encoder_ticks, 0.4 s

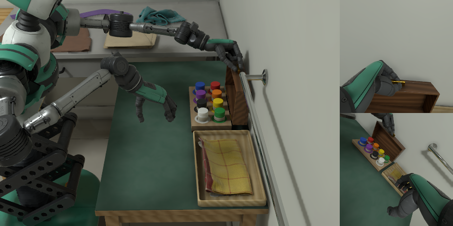R joints 106 80 -74 126 -101 71 -147, 506 -251 162, 0 0 -100, 97 25 0, 63, tips 15 8 124, 21 86 125, 4 86 125, -13 87 122, -27 89 109. L joints 91 24 -67 74 31 -40 90, 786 2 184, 43 -63 -64, -90 -32 -30, 0, tips 16 -38 124, 16 -57 126, 6 -44 67, -10 -41 60, -21 -40 54. Torso joints 131. Base. Camera 560 -1279 898, -1 82 -58, 100 -1 -2
3251,2957,1207,3479,902,2860,378,63,15,8,124,21,86,125,4,86,125,-13,87,122,-27,89,109,3078,2320,1290,2895,2406,1589,3075,0,16,-38,124,16,-57,126,6,-44,67,-10,-41,60,-21,-40,54,131,0,0,2048

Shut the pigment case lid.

3250,2957,1206,3479,900,2859,378,63,15,8,124,21,86,125,4,86,125,-13,87,122,-27,89,109,3040,2382,1289,2988,2354,1649,3103,0,15,-41,123,17,-52,124,6,-44,67,-10,-41,60,-20,-40,54,132,0,0,2048
